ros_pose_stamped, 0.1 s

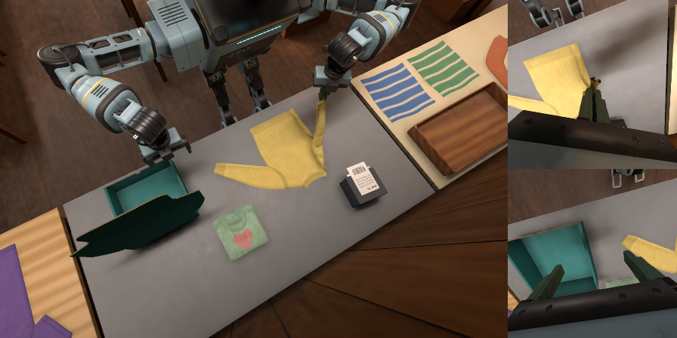R 390 -446 196, 0 0 -100, 0 100 0, 110. L 433 121 209, 1 0 -100, 51 86 0, 3. Base. Camera 783 -379 956, -28 18 -94, 49 87 2
right_pose: {position: {x: 0.3904, y: -0.4460, z: 0.1959}, orientation: {x: 0.000, y: 1.000, z: 0.000, w: 0.000}}
right_gripper: {position: 0.1100}
left_pose: {position: {x: 0.4327, y: 0.1212, z: 0.2086}, orientation: {x: 0.263, y: 0.965, z: 0.001, w: 0.003}}
left_gripper: {position: 0.0033}
base: {forward: 0.0000, left: 0.0000, turn_left: 0.000}

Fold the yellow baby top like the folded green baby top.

right_pose: {position: {x: 0.3905, y: -0.4461, z: 0.1959}, orientation: {x: 0.000, y: 1.000, z: 0.000, w: 0.000}}
left_pose: {position: {x: 0.4320, y: 0.1534, z: 0.1993}, orientation: {x: 0.294, y: 0.956, z: 0.000, w: 0.004}}
left_gripper: {position: 0.0000}
base: {forward: -0.0001, left: -0.0001, turn_left: 0.000}
